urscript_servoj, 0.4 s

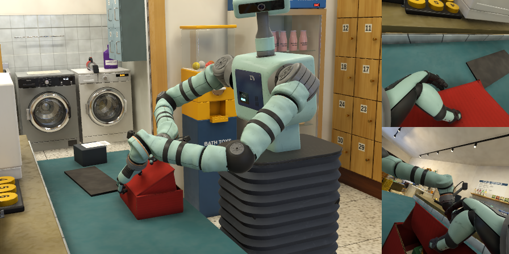R joints 50 51 -74 117 -22 -27 120, 435 3 132, 20 68 -71, 71 40 58, 40, tips 12 3 104, 13 75 105, 5 37 62. L joints 52 25 -40 77 91 -81 93, 522 -7 91, -43 -71 -55, -78 -1 62, 56, tips 12 -6 105, 18 -73 105, 4 -76 106. Torso joints 262. Base. Camera 874 1444 588, -35 -91 -21, -93 37 -2
servoj([0.8734, 0.8985, -1.2911, 2.0400, -0.3897, -0.4659, 2.1020]) # right
rq_move(129) # right
set_thumb([0.012, 0.003, 0.104]) # right
set_index([0.013, 0.075, 0.105]) # right
set_middle([0.005, 0.037, 0.062]) # right
servoj([0.9088, 0.4279, -0.6942, 1.3382, 1.5846, -1.4171, 1.6261]) # left
rq_move(78) # left
set_thumb([0.012, -0.006, 0.105]) # left
set_index([0.018, -0.073, 0.105]) # left
set_middle([0.004, -0.076, 0.106]) # left
set_torso([0.262])
set_base([0.000, 0.000, 0.0000])

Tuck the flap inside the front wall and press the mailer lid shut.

servoj([0.8345, 0.8774, -1.2779, 2.0123, -0.4382, -0.4463, 2.0959]) # right
rq_move(143) # right
set_thumb([0.006, 0.008, 0.104]) # right
set_middle([0.005, 0.036, 0.061]) # right
servoj([0.8514, 0.4268, -0.6722, 1.4147, 1.4610, -1.3609, 1.5996]) # left
rq_move(125) # left
set_middle([0.003, -0.065, 0.105]) # left
